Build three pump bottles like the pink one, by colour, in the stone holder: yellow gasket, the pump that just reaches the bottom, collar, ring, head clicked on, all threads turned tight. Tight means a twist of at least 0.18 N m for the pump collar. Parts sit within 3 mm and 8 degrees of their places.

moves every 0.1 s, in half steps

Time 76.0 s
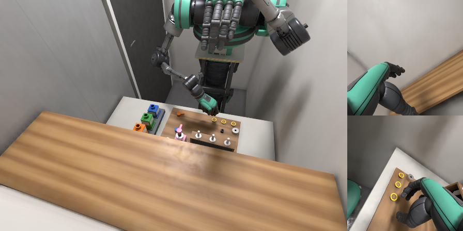C552 R536693404499600501590501455034t515522625i524571625m506572625r490540566l479539560e471657481 L519558349486587452525550583096t515512623i521394624m504394625r487393622l472396602e597585396

R550554491
R529544496
R512526499
R503510500
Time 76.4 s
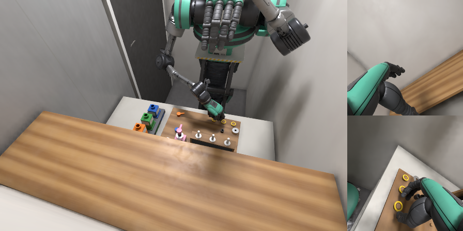C552 R545704402499600501589501454034t515522625i524571625m506572625r490540566l479539560e477660480 L519558349485587452525550583096t515512623i521394624m504394625r487393622l472396602e597585396

hold
R498500501500502500500
hold
hold
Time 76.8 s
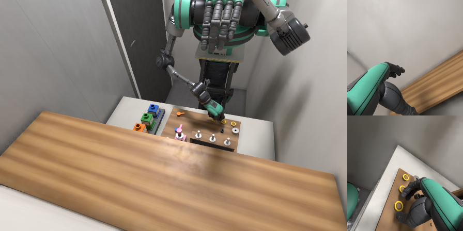C552 R545704402500600501589501454034t515522625i524571625m506572625r490540566l479539560e477660480 L519558349485587452525550583096t515512623i521394624m504394625r487393622l472396602e597585396

R500508500
R500516500
R502522499
R500520500
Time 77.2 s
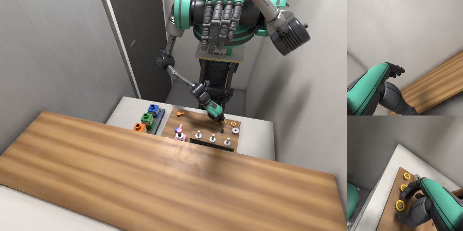C552 R545707402500600501589501454034t515522625i524571625m506572625r490540566l479539560e477660480 L519558349485587452525550583096t515512623i521394624m504394625r487393622l472396602e597585396

R501518502
R501514502
hold
R500502500
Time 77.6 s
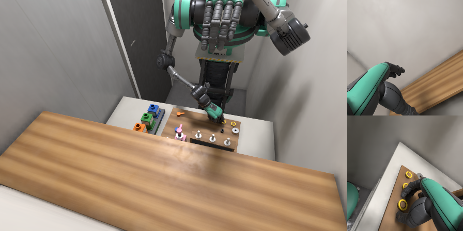C552 R546710402500600501589501454034t515522625i524571625m506572625r490540566l479539560e478660481 L519558349485587452525550583096t515512623i521394624m504394625r487393622l472396602e597585396

Rt500504500i500497500m500498500
Rt500506500i500495500m500495500
Ri500495500
Rt500505500i500495500m500495500
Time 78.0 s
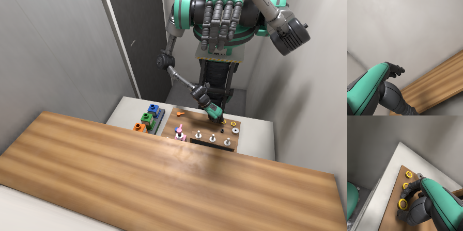C552 R545710402500600501589501454025t515527625i524567625m506568625r490540566l479539560e478660481 L519558349485587452525550583096t515512623i521394624m504394625r487393622l472396602e597585396

Rt500505500i500495500m500495500
Ri500495500m500495500
Rt500502500i500499500m500499500
Rt500506498i500498499m500499499r500500499l500500498
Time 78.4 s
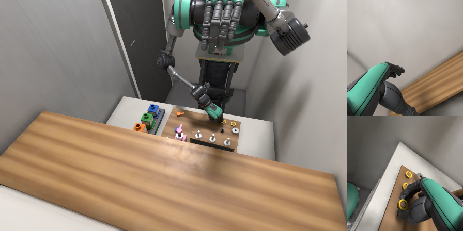C552 R545710402500600501589501454022t515528625i524564626m507565626r490540566l479539560e478660481 L519558349485587452525550583096t515512623i521394624m504394625r487393622l472396602e597585396

Rt501508498m500498499r500500497l501500497
R500494500t501509498i499495499m500496499
R500488500m500495499r500500497l501501497
R500480500r500500497
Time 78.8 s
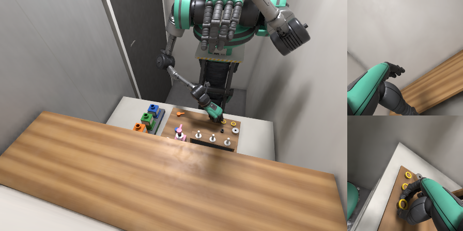C552 R545708402500600501589501454020t515529625i524564626m507565626r490540563l479540556e477660481 L519558349485587452525550583096t515512623i521394624m504394625r487393622l472396602e597585396

R500478500r500500497l500500498
R500476500l500500498
R500476500r500501498
R500482500
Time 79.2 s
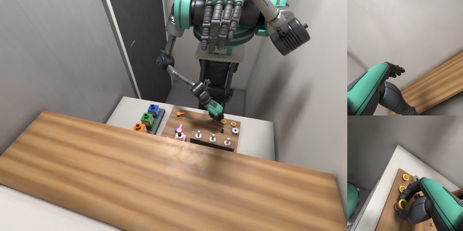C552 R545703402500600501589501454020t515529625i524564626m507564626r490540560l479540554e477660480 L519558349485587452525550583096t515512623i521394624m504394625r487393622l472396602e597585396

Rl500501499
Rr499501499
hold
R500496500
R497474500
R488452496500504500500e493498500
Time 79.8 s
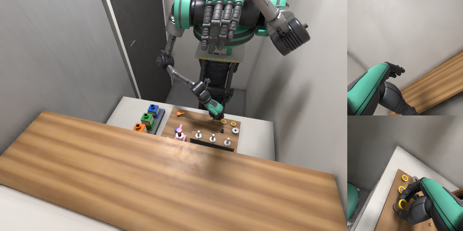C552 R545701402500600501589501454020t515529625i524564626m507564626r490541559l478541553e476659480 L519558349485587452525550583096t515512623i521394624m504394625r487393622l472396602e597585396

R457446488499514498500
R428452482500524500500
R407460475500532500500
R401466475500534500500
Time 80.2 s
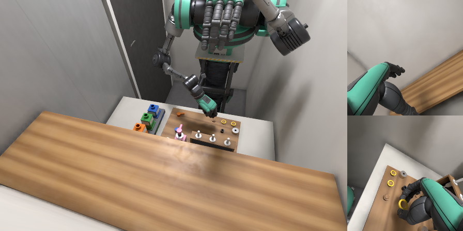C552 R533691399500600500580500441020t515529625i524564626m507564626r490541559l478541553e470657482 L519558349485587452525550583096t515512623i521394624m504394625r487393622l472396602e597585396

R398468474500534500500
R400468473498534501500
R400470473498534501500
R400470473500534500500
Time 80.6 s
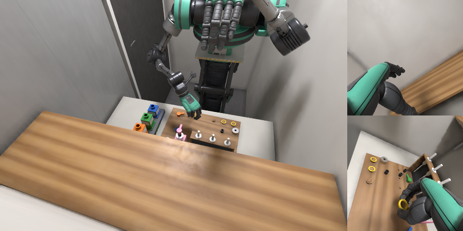C552 R514685394500600499566499425020t515529625i524564626m507564626r490541559l478541553e463653486 L519558349485587452525550583096t515512623i521394624m504394625r487393622l472396602e597585396

R397468472500534500500
R397468472498536501500
R398468474498536501500
R401468475498534501500
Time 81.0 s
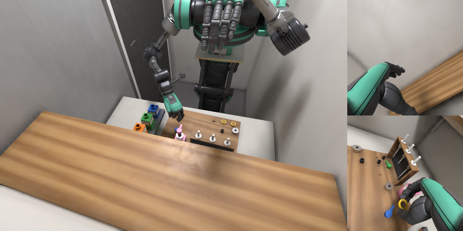C552 R490678387500600498542498409020t515529625i524564626m507564626r490541559l478541553e458650488 L519558349485587452525550583096t515512623i521394624m504394625r487393622l472396602e597586396

R400468473498534501500
R400470473498534501500
R400468473500534500500
R400468473500534500500
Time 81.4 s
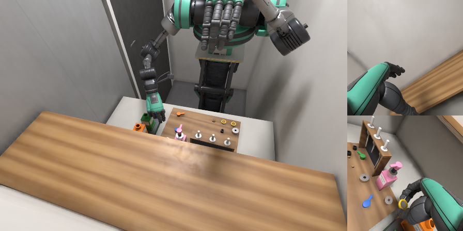C552 R472672382500600498522498402020t515529625i524564626m507564626r490541559l478541553e455646487 L519558349485587452525550583096t515512623i521394624m504394625r487393622l472396602e597585396

R400468473498534501500
R401472475498534501500
R408484474498532501500
R421500478498528501500
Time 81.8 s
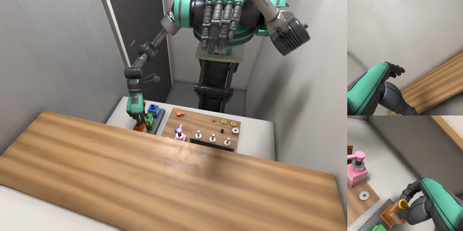C552 R451666377500600497498497400020t515529625i524564626m507564626r490541559l478541553e453643482 L519558349485587452525550583096t515512623i521394624m504394625r487393622l472396602e597585396

R451522486500518503500
R482536496
R498530501
R501512502
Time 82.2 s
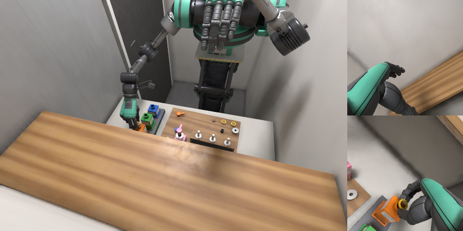C552 R443671374499600497487497401020t515529625i524564626m507564626r490541559l478541553e454643482 L519558349485587452525550583096t515512623i521394624m504394625r487393622l472396602e597586396

hold
hold
R502506499
R502512499
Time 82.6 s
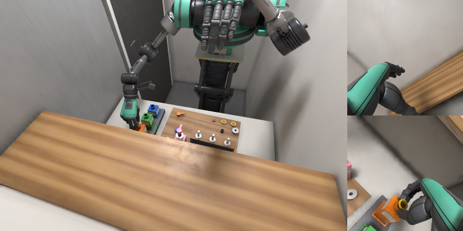C552 R443672374498600497487497401020t515529625i524564626m507564626r490541559l478541553e454643482 L519558349485587452525550583096t515512623i521394624m504394625r487393622l472396602e597585396

R502514499
R501510502t501506499i500497499m500497499
R501506502t500502500i500499500m500499500
Rt500499500i500501500m500501500
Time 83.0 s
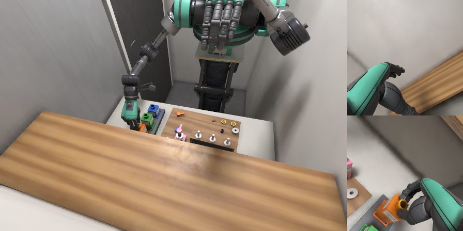C552 R443674374498600497487497401020t515529625i524564626m507564626r490541559l478541553e454644482 L519558349485587452525550583096t515512623i521394624m504394625r487393622l472396602e597585396

Rt500499500i500502500m500502500
Rt500498500i500502500m500502500
Rt500498500i500503500m500503500
Rt500495500i499506500m500505500r500500501l500500501
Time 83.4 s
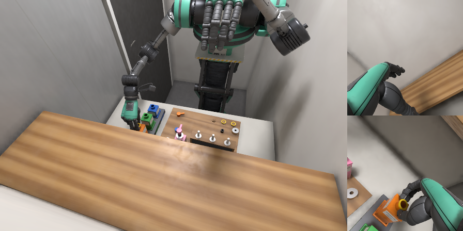C552 R443674374498600497487497401025t515527625i524566626m507567626r490541559l478541553e454644482 L519558349485587452525550583096t515512623i521394624m504394625r487393622l472396602e597585396

Rr500499504l500498503
Rt500497499
Rr500499504l501499503
Rr500501503l501499502
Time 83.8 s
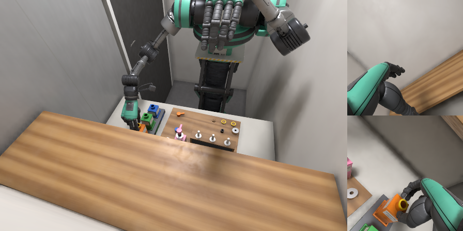C552 R443674374498600497487497401033t515523624i523571626m507571626r490540563l478539556e454644482 L519558349485587452525550583096t515512623i521394624m504394625r487393622l472396602e597585396

Rr500500502l501500502
R500496500t500503500i500496499m500496499r500500502l500500502
R506478498500498500500t500505500i500493499m500494499r500500502
R518460494500494500500
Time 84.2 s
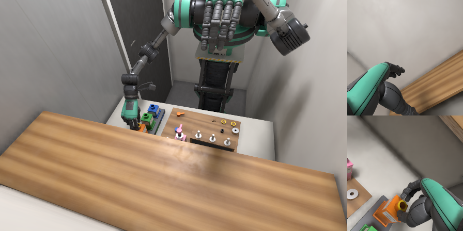C552 R444672374498600497488497401026t515526624i523566625m507567625r490540566l478539559e454644482 L519558349485587452525550583096t515512623i521394624m504394625r487393622l472396602e597585396

R545460488500484500500t500504500i500496500m500495500
R575472481502474499500t500504500i500497500m500496500
R593478476502470499500
R596482473502468499500t500501500i501500500m500499500
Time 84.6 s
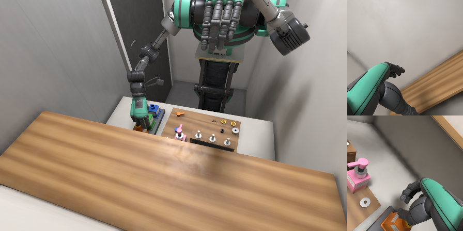C552 R459666370499600497506498400018t515530624i523563625m507562625r490540566l478539559e455643477 L519558349485587452525550583096t515512623i521394624m504394625r487393622l472396602e597585396

R598484472500466500500t501505499i500498500m500498500r500500498l501500499
R596484473500466500500t500499500i500501500m499500500r500499500l501500500
R598484475502468499500t500504499i500499500m500498499r500500499
R598484475502468499500t500500501m500501500r500500501l500500501
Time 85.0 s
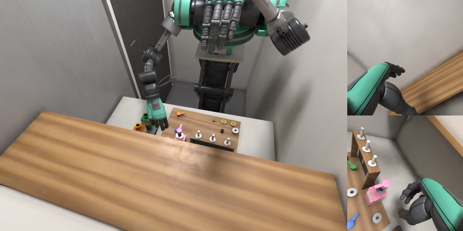C552 R479663365500600499529499404015t515532624i524563625m506561624r490540565l479539559e460643468 L519558349486587452525550583096t515512623i521394624m504394625r487393622l472396602e597585396

R596484473502466499500t500502500i500499500m500499500
R596484473502466499500t500504499i500498500m500498500r500500497l500501498
R596484473500468500500t500499500i500500501m500501500r500500501l501500500
R596484473500468500500r500500501l500500501
